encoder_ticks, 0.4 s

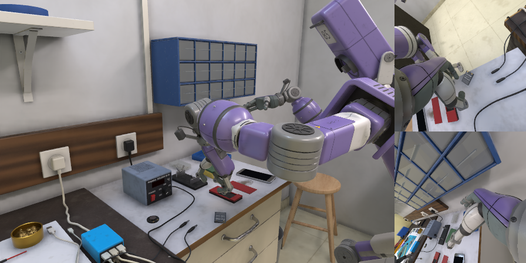R joints 78 27 -10 103 -103 72 -120, 592 -75 985, -10 95 -29, 99 7 -11, 96, tips 15 -12 123, 21 106 124, 4 106 125, -13 107 122. L joints 65 86 -22 102 -78 108 25, 394 445 836, 38 -7 -92, 91 20 36, 23, tips 16 -21 106, 16 -73 108, 6 -43 74, -10 -40 66. Torso joints 267. Camera -75 975 1180, 68 -69 -24, -71 -70 -1
2932,2358,1938,3218,878,2863,680,96,15,-12,123,21,106,124,4,106,125,-13,107,122,2788,3031,1794,3208,1164,3277,2327,23,16,-21,106,16,-73,108,6,-43,74,-10,-40,66,267

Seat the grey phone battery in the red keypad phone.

2931,2358,1938,3218,879,2863,680,96,15,-12,123,21,106,124,4,106,125,-13,107,122,2815,2954,1739,3130,1178,3338,2478,23,16,-20,106,17,-73,107,6,-43,75,-10,-41,67,267
